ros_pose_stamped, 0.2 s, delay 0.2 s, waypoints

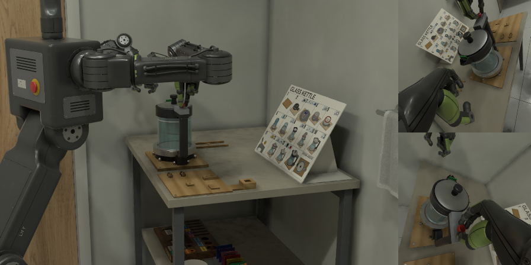R 485 -57 236, 0 4 -100, 84 54 2, 13, tips 15 32 124, 24 60 125, 6 59 125, -10 43 56, -22 41 51. L 556 249 220, -1 2 -100, -37 93 2, 20, tips 17 -23 106, 17 -72 107, 6 -44 74, -10 -40 66, -21 -39 60. Base. Camera -842 -1546 623, 67 71 -24, 73 -69 0
right_pose: {position: {x: 0.4852, y: -0.0567, z: 0.2355}, orientation: {x: -0.478, y: -0.878, z: -0.015, w: 0.010}}
right_gripper: {position: 0.0128}
right_thumb: {thumb_x: 0.0155, thumb_y: 0.0321, thumb_z: 0.1241}
right_index: {index_x: 0.0240, index_y: 0.0605, index_z: 0.1250}
right_middle: {middle_x: 0.0057, middle_y: 0.0593, middle_z: 0.1251}
right_ring: {ring_x: -0.0103, ring_y: 0.0431, ring_z: 0.0563}
right_little: {little_x: -0.0221, little_y: 0.0414, little_z: 0.0512}
left_pose: {position: {x: 0.5556, y: 0.2495, z: 0.2200}, orientation: {x: 0.190, y: -0.982, z: -0.009, w: 0.004}}
left_gripper: {position: 0.0203}
left_thumb: {thumb_x: 0.0169, thumb_y: -0.0225, thumb_z: 0.1060}
left_index: {index_x: 0.0169, index_y: -0.0720, index_z: 0.1074}
left_middle: {middle_x: 0.0061, middle_y: -0.0437, middle_z: 0.0741}
left_ring: {ring_x: -0.0097, ring_y: -0.0401, ring_z: 0.0659}
left_little: {little_x: -0.0210, little_y: -0.0387, little_z: 0.0598}
base: {forward: 0.0000, left: 0.0000, turn_left: 0.000}

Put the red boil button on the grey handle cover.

right_pose: {position: {x: 0.4846, y: -0.0579, z: 0.2316}, orientation: {x: -0.478, y: -0.878, z: -0.017, w: 0.010}}
right_gripper: {position: 0.0000}
right_thumb: {thumb_x: 0.0166, thumb_y: 0.0400, thumb_z: 0.1221}
right_index: {index_x: 0.0230, index_y: 0.0554, index_z: 0.1233}
right_middle: {middle_x: 0.0065, middle_y: 0.0570, middle_z: 0.1239}
right_ring: {ring_x: -0.0105, ring_y: 0.0430, ring_z: 0.0564}
right_little: {little_x: -0.0213, little_y: 0.0408, little_z: 0.0518}
left_pose: {position: {x: 0.5553, y: 0.2489, z: 0.2202}, orientation: {x: 0.192, y: -0.981, z: -0.010, w: 0.004}}
left_gripper: {position: 0.0204}
left_thumb: {thumb_x: 0.0170, thumb_y: -0.0225, thumb_z: 0.1060}
left_index: {index_x: 0.0173, index_y: -0.0723, index_z: 0.1080}
left_middle: {middle_x: 0.0061, middle_y: -0.0437, middle_z: 0.0742}
left_ring: {ring_x: -0.0097, ring_y: -0.0410, ring_z: 0.0657}
left_little: {little_x: -0.0207, little_y: -0.0386, little_z: 0.0598}
